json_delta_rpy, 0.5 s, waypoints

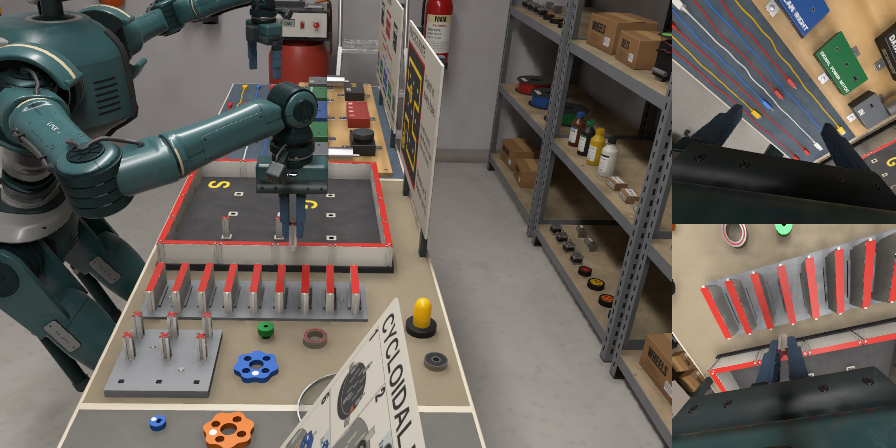R 491 -327 958, 0 0 -100, -100 1 0, 11. L 386 438 1038, 0 0 -100, 57 -82 0, 110. Base. Camera 532 -1289 1448, 3 89 -45, 100 -2 3

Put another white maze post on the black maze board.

{"right": {"position": {"x": 62.0, "y": 141.5, "z": -14.0}, "rotation": {"roll": 0.1, "pitch": -0.1, "yaw": 0.0}, "grip": 0.00}, "left": {"position": {"x": 0.1, "y": 0.0, "z": -0.2}}}
